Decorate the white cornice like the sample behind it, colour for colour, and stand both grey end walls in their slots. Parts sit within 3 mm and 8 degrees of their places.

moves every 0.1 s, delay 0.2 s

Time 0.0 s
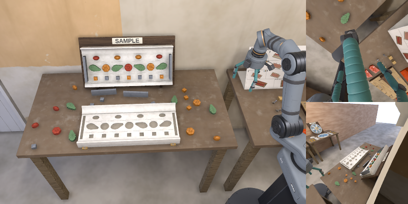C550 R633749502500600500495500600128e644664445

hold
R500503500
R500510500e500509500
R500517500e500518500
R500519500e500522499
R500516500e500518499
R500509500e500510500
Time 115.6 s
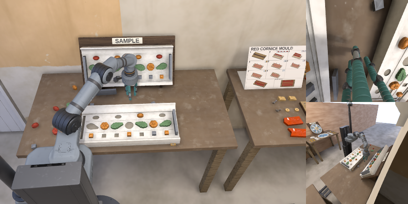C550 R466810528499600499581500442043e436716482

R500500500500501500500
R500500500
hold
R501500500
R505500499500504500500
R511501497500509500500
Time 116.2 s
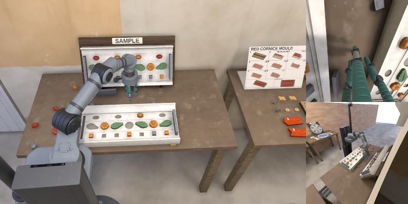C550 R466810529499600499581500441043e436716482

R520501495500515500500
R528501493500521500500
R534501491500526500500
R537501491500529499500e522515494
R538500491501530499500
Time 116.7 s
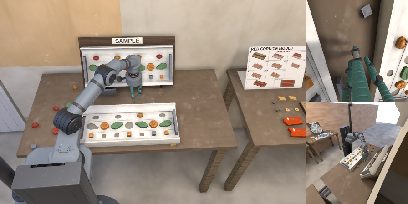C550 R474811527500600499566500425043e441719481

R538501490501529500500
R535501491500527500500
R531502493500523500500
R522505495500517499500
R514509497501511499500
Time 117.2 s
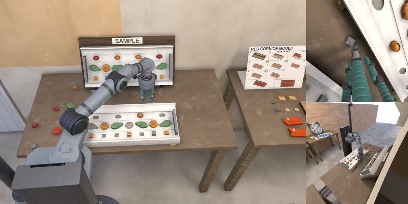C550 R493811521500600500518500402043e456727478

R506513499501505500500
R503515500
R501514501500500500500
R500510501
R499506500
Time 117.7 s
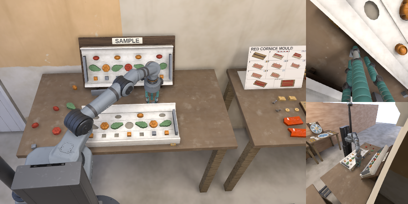C550 R500816519500600500499500400043e462733476

R500503500500500499482
hold
R500500500500500500500
hold
hold
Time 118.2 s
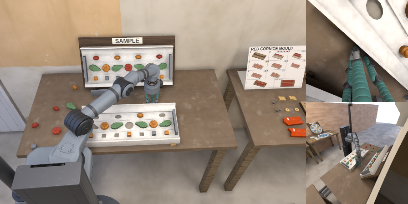C550 R500820520501600500499500400036e461735476

hold
R500499500500500500494
R500492500
R500482500
R500468500
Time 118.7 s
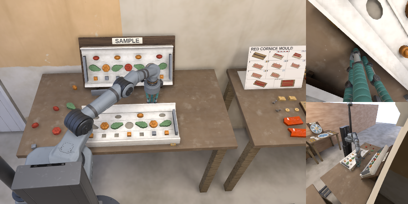C550 R500819520500600500499500400029e461735476

R499459498
R496461489500502500500
R493469477500504500500
R488481462499507500500
R485490451499509501500
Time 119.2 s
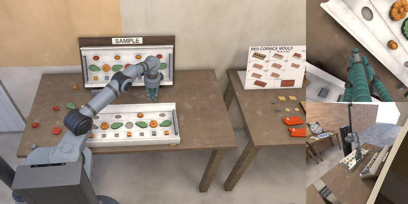C550 R500803518501600501498501400028e459722475

R484497446499510501500
R484500445498511500500
R484501446498511500500
R484501446499510501500
R484501446499510501500
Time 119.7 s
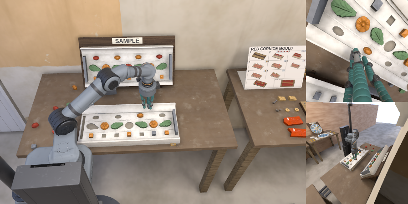C550 R493797493501600501481501402028e446705460

R485501446499510501500
R485503449498510501500
R487508455498510501500
R492519472499509500500
R497527489499506500500
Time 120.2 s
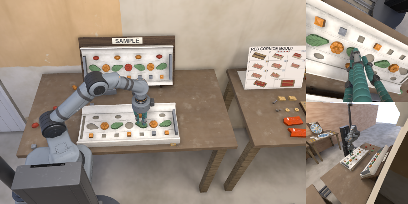C550 R484798465501600501463501407028e437695443

R499526498499503500500
R501518500
R500509500
hold
hold
